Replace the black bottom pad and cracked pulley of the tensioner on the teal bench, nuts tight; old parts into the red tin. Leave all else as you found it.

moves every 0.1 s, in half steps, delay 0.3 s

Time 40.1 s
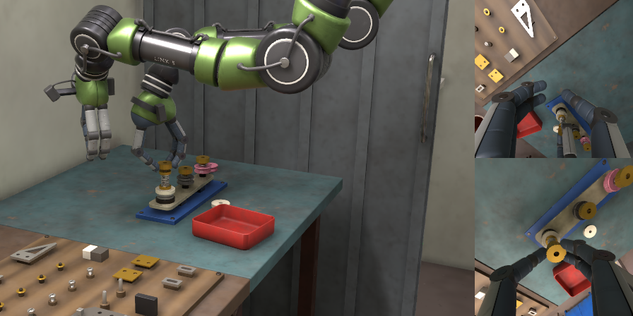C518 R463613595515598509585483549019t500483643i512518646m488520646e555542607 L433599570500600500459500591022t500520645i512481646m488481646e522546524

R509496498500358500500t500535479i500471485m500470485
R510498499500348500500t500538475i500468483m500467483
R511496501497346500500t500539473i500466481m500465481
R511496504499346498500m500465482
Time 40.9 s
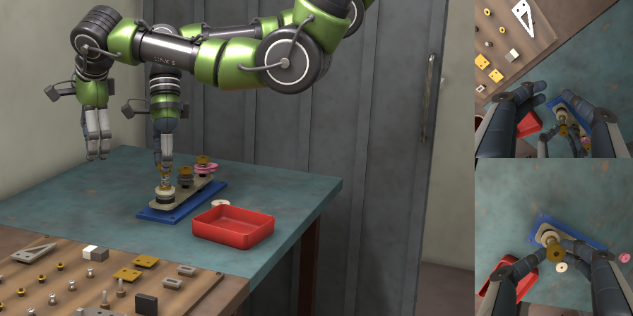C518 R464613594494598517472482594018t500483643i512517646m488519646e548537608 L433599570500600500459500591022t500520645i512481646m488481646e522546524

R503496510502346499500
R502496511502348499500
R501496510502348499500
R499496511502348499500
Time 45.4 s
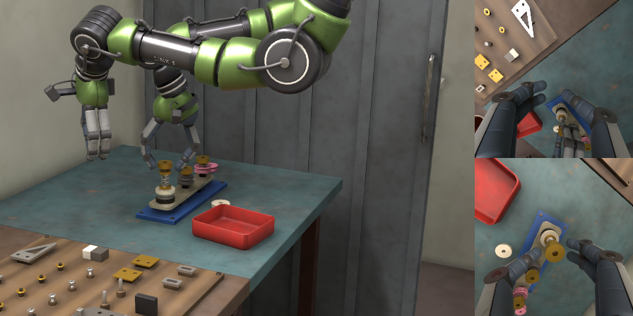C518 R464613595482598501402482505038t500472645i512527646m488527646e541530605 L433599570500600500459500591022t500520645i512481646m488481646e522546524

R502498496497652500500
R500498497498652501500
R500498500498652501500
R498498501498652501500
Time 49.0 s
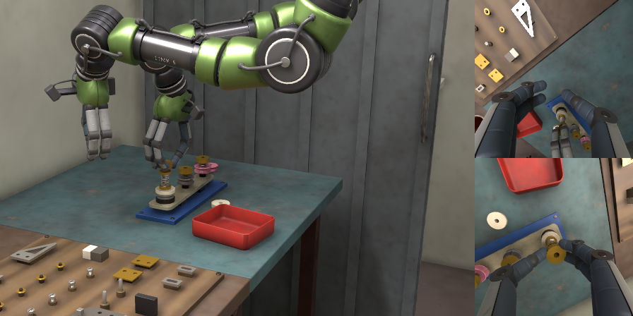C518 R465613596490598485443482420018t500483643i512515645m488520646e543532603 L434599570500600500459500591022t500520645i512481646m488481646e522546524

R492496499500346503500
R493496498501346504500
R493496495500346503500
R495496494501368504500t500521490i500483493m500479491
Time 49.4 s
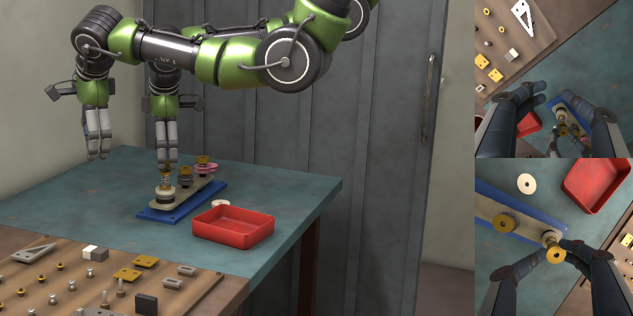C518 R464613596506598482527481406018t500483643i512515645m488520646e549537603 L433599570500600500459500591022t500520645i512481646m488481646e522546524

R498496494500406503500t500501500i500500501m500499500
R499496496500446503500t500499500i500501500m500501500
R500498497t500498500i500502500m500502500
Rt500498500i500502499m500503500
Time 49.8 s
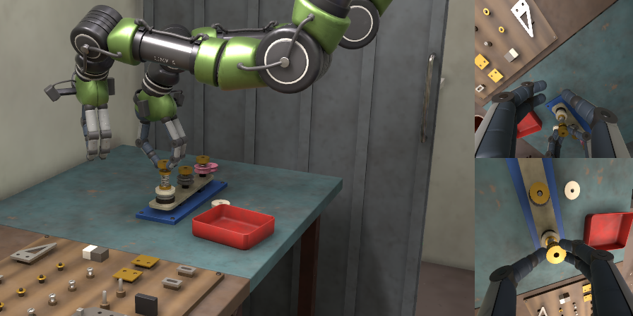C518 R463613596516598493588482457019t500482643i512516646m488520646e555541604 L433599570500600500459500591022t500520645i512481646m488481646e522546524

Rt500495501i500507500m500505500
Rt500492501i500508500
Rt500494501i500508500
R504498502500508500500t500497501i500503500m500501500
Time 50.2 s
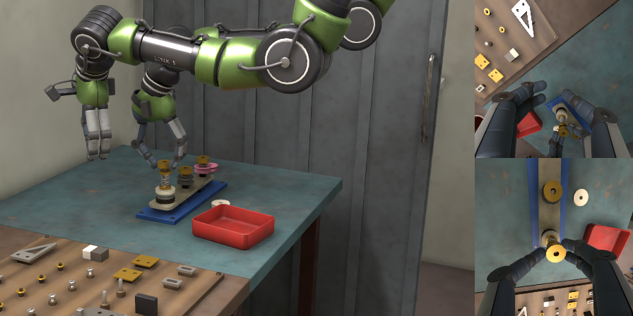C518 R463613596517598495594483472028t500478644i512521646m488524647e556542605 L433599570500600500459500591022t500520645i512481646m488481646e522546524

R505498503500550500500
R507498505500598500500
R507498505500632500500
R504498505500646500500
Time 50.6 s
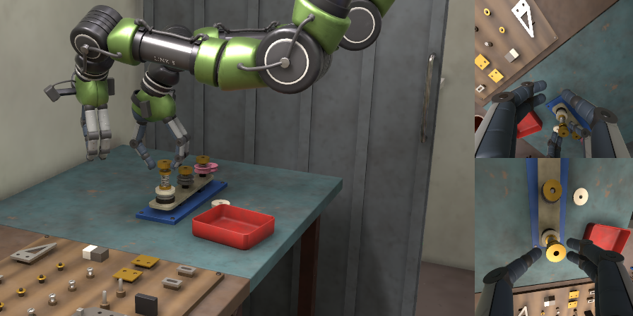C518 R463613596517598495593483469038t500472645i512528646m488527647e556542605 L433599570500600500459500591022t500520645i512481646m488481646e522546524

R504498502501650502500
R505498503501652502500
R507498502503652500500t500499500
R507496502502652499500
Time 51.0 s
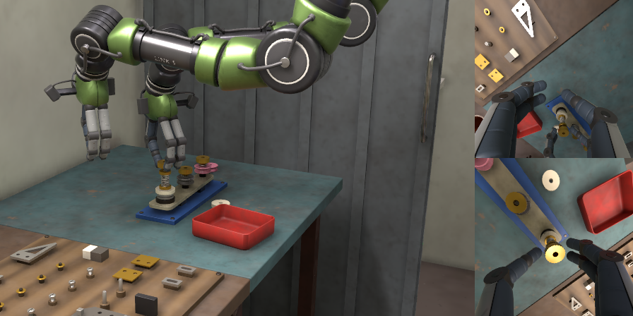C518 R464613596509598484547481414038t500472645i512527646m488527647e553540604 L433599570500600500459500591022t500520645i512481646m488481646e522546524

R508496501502652499500
R507496499500652500500
R506498498500650500500
R506498498499650498500
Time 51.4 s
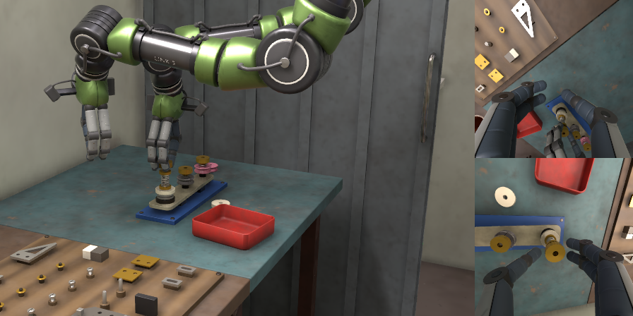C518 R464613596493598483462482409038t500472645i512527646m488527647e546535602 L433599570500600500459500591022t500520645i512481646m488481646e522546524

R506498498499650498500
R506496498499652498500
R503496497499652498500
R503496497499652498500
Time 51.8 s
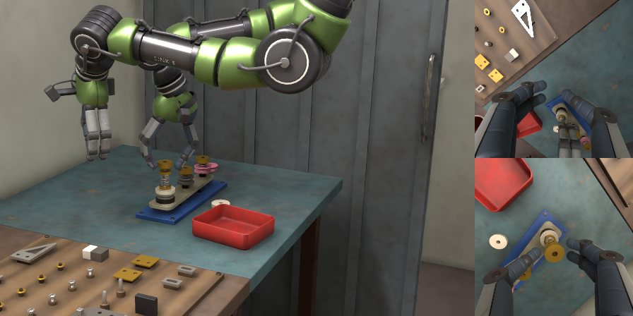C518 R464613595482598495406482473039t500472645i512527646m488527647e541531603 L433599570500600500459500591022t500520645i512481646m488481646e522546524

R500498497499652498500
R502498496499652498500
R500498497497652500500
R500498500498652501500
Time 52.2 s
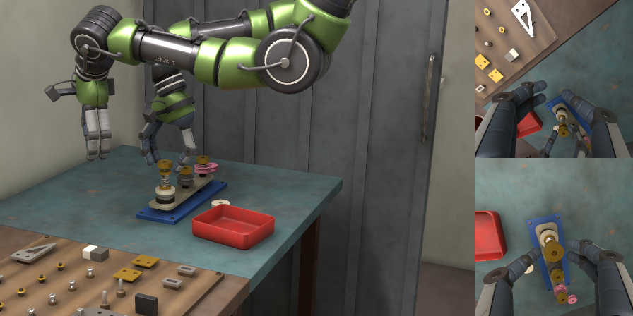C518 R464613595485598510420482557039t500472645i512527646m488527647e542532606 L433599570500600500459500591022t500520645i512481646m488481646e522546524

R498498501498650501500
R498498501498644501500t500504500i500497500m500496500
R500498500498610501500t500512500i500489500m500489500
R502498499498572501500i500489500m500489500
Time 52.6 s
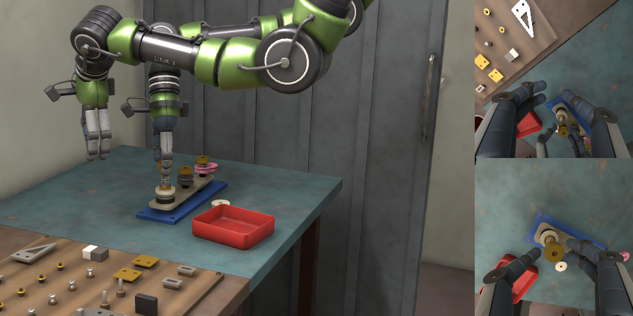C518 R464613595499598518494482598039t500472645i512527646m488527647e548537608 L433599570500600500459500591022t500520645i512481646m488481646e522546524

R502498499498534501500t500511496i500491498m500491497
Rt500525487i500482492m500480491
R503500500500504500500t500538475i500470485m500468483
Rt500533480i500474487m500472486
